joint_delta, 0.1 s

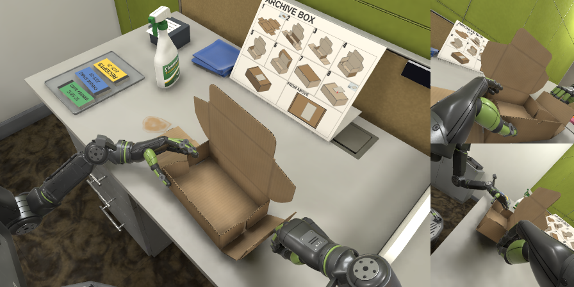R joints 73 36 -44 53 111 -98 -74, 556 -231 93, -2 29 -96, -4 95 30, 0, tips 14 46 122, 20 53 126, 4 50 124, -12 53 122, -28 55 110. L joints 7 12 -2 118 57 -44 31, 500 88 68, 30 -91 -27, -93 -21 -31, 87, tips 15 4 125, 21 -98 126, 5 -98 126, -7 -98 120, -28 -99 105. Torso joints 230. Base. Camera 273 -398 781, 37 54 -76, 83 -56 1

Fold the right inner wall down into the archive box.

R481486513525526530524527t501481502i501515500m500516502r500513500l500512500 L500498499492501491510501t499499500i500500500m499499500r494504502l501504502 B500500500
